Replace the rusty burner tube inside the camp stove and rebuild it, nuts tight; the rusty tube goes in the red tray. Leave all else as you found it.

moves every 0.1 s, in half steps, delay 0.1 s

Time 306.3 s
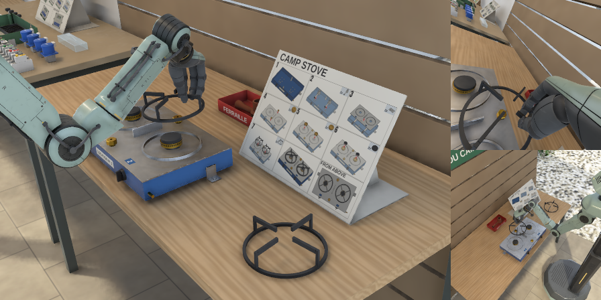C529 R464648588497599511517490598000t520547648i526567650m504564648r484561644e403640512

R504504404499480504500
R505506414499482504500
R503518440499486504500
R501532466499492504500
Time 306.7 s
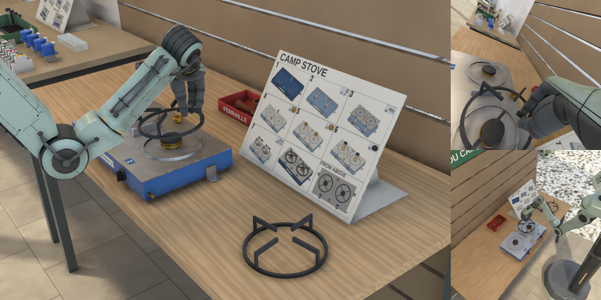C529 R465650568494599511503489599000t520548648i526567650m504564648r484561644e404642505

R501536485497496503500
R501530496t503540479i500472486r500499500
R497516499
R497504499
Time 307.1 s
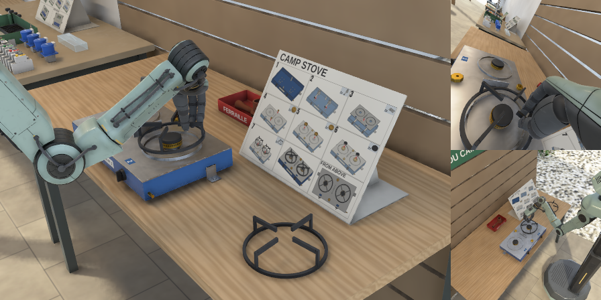C529 R465657565492599510500490600000t520548648i527567650m504564649r484562644e402643503

hold
hold
R501500502501500502500
R501502504501500504500
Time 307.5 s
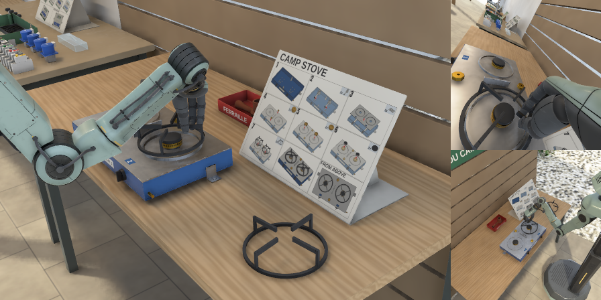C529 R465658565492599510500490600000t520548648i527567650m504564649r484562644e402643503

R501508504
R501514502
R500518500
R499516498
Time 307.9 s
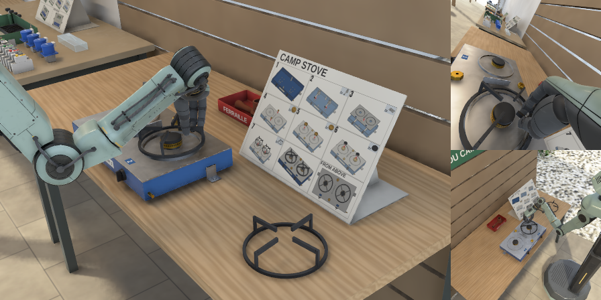C529 R465661566491599510500490599000t520548648i527567650m504564649r484562644e401643503

R499508498
hold
hold
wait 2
R500500500t500521492i500485494m501495498
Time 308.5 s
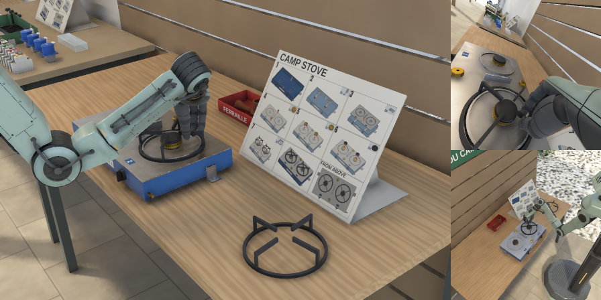C529 R465662566491599510500490599000t520547648i528567650m504564649r484562645e401643503

Rt501500500i500499500m500499500r500499500
Rt500499500i500501500m500501500r500501500
R498502501
Rt500500499i500501499m500501499r500502500
R500498500m500501500r500502500
R499480498t500496500i499505500m500506500r500506500
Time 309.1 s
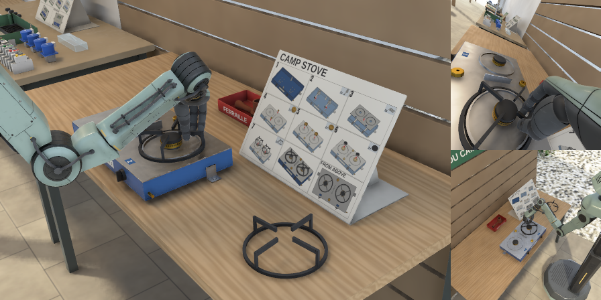C529 R465663566491599510500490599004t520544648i527569650m504566649r484563645e401643503

R503460495500502500500t499491500i500509500m500509501r500511500
R515454476500506500500t500490501i500508500m501510501r500512501
R527460455500510500500t500494501i500504500r500509501
R541480432499514498500
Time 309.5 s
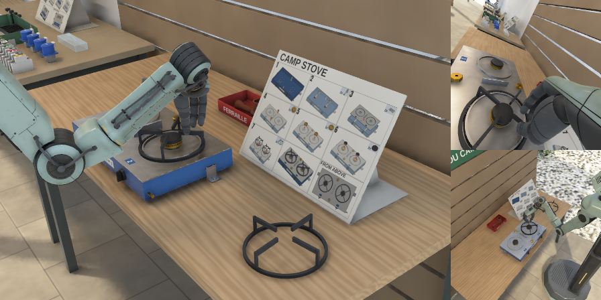C529 R467654562492599510503490599023t520535648i527578650m505576650r484576645e405642502

R552498415499516498500
R555508410497518499500
R556510410497518499500
R556514410497518497500
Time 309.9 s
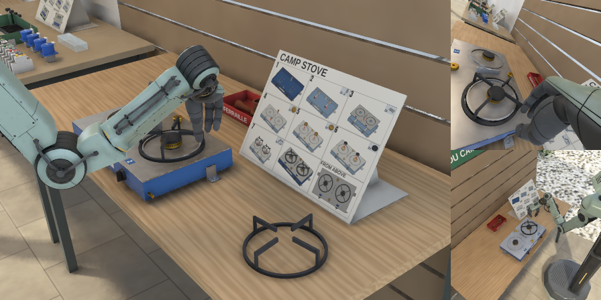C529 R479654544494599511516490598025t520534649i527578650m505577650r484578646e408641494

R555516410497518497500
R555516410497518497500
R555514410497518497500
R555514410497518497500
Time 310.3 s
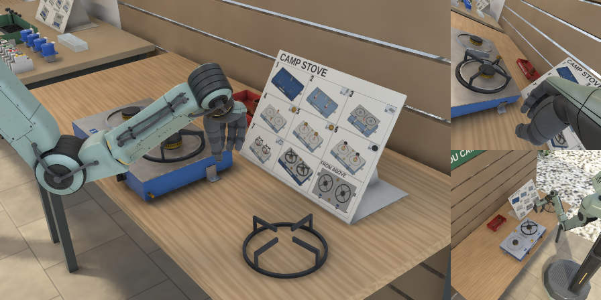C529 R491657523497599511530491595025t520534649i527578650m505577650r484578646e411639487

R555516410497520497500
R555516410497520497500
R555516412497518497500
R555514412499518496500
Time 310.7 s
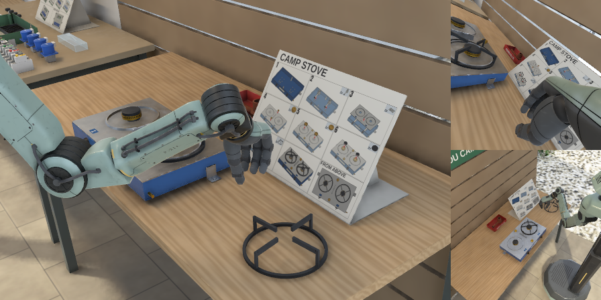C529 R503661503500600510543491590025t520534649i527578650m505577650r484578646e416636479

R555514410499518496500
R555514410497518497500
R555514412497520497500
R553514417497518497500
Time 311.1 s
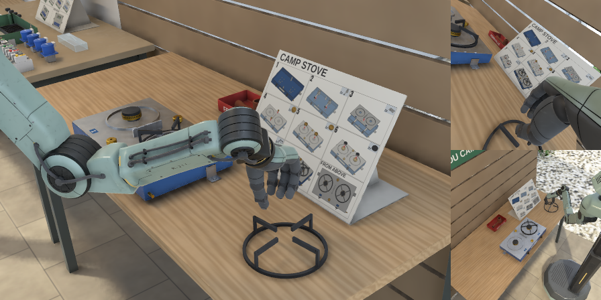C529 R516664483502600509555491583025t520534649i527578650m505577650r484578646e422630471

R548514423497516497500
R537510441497514497500
R525506462497508497500
R511502484
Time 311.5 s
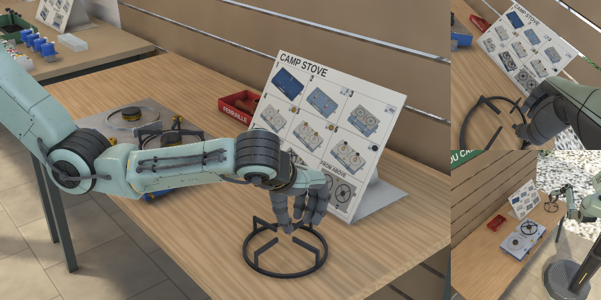C529 R525667467504600507564492576025t520534649i527578650m505577650r484578646e428624465

R503500497499502498500
hold
hold
hold
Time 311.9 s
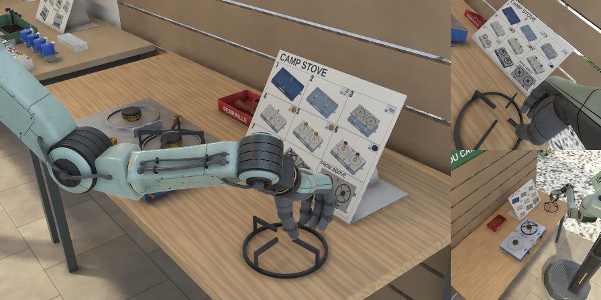C529 R526667466506600507565491576025t520534649i527578650m505577650r484578646e427624465

hold
R499500503
hold
hold
hold
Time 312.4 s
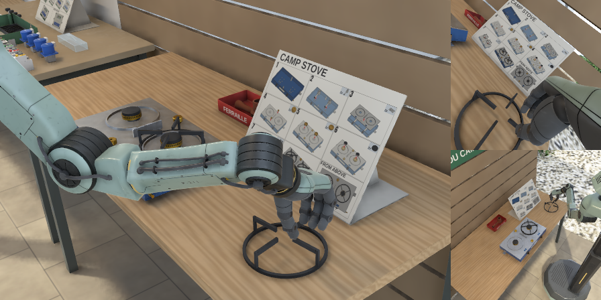C529 R526667466506600507565491576025t520534649i527578650m505577650r484578646e427624465

R501514502t500505500i500497500m500497500r500496500
R501528504t500507500i500495500m500495500r500495500
R501536504m500495500r500495500
R501534502t500505500i500495500m500495500r500495500
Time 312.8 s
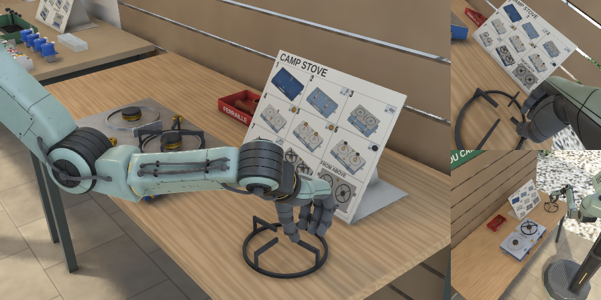C529 R527672467505600507565491576014t520540649i527574650m505573650r484574646e427625465

R500532500t500505500i500495500m500495500r500495500
R500526500t500505500i500495500m500495500r500495500
R500514500t500505500i500495500m500495500r500495500
Rt500500499i500495500m500495500r500495500
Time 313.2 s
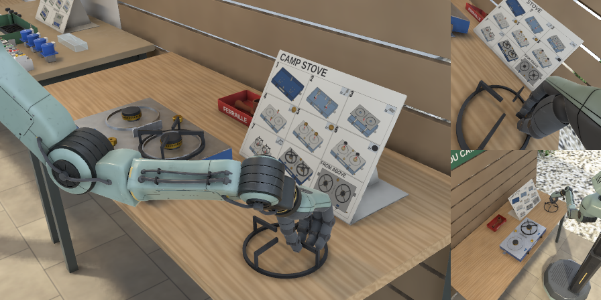C529 R527678467505600507565491576004t520545649i527568650m505567650r484567646e427625465

Rt500502499i500499500m500498500r500495500
Rt501519493i500490496m500496497r500496500
Rt504535485i499482492m501492495
Rt506546476i499475488m501489494r501493497
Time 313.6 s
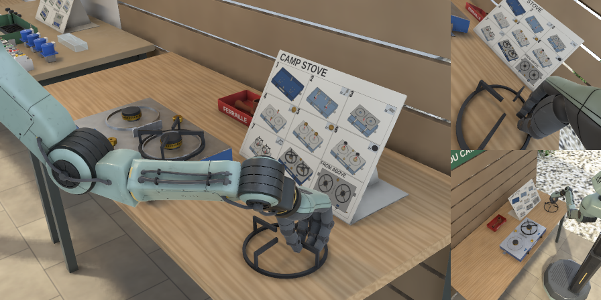C529 R527678467505600507565491576000t520547648i527566650m505565649r484563646e427625465

R500496500t506544476r501492496
R500480500m501488494r501491496
R500458500r501492496
R500438500i499474487r501494497
